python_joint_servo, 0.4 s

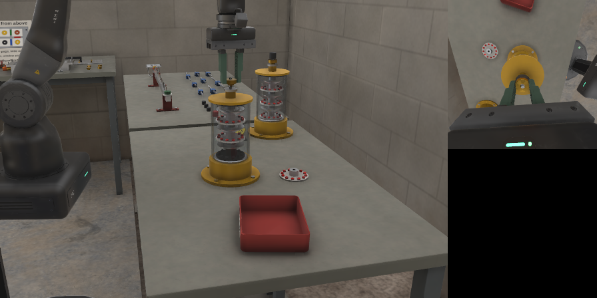R joints -8 29 74 0 77 -100, 569 7 260, 0 0 -100, -95 -31 0, 27. Torso joints 453. Base. Camera 527 -1110 475, 2 94 -34, 100 -2 0
arm.servo_j([-0.143, 0.504, 1.293, -0.001, 1.344, -1.746])
arm.gripper.move(0.027)
torso.move(0.453)
base.move(0.000, 0.000, 0.000)

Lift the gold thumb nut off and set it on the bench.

arm.servo_j([-0.144, 0.492, 1.266, -0.001, 1.385, -1.743])
arm.gripper.move(0.018)
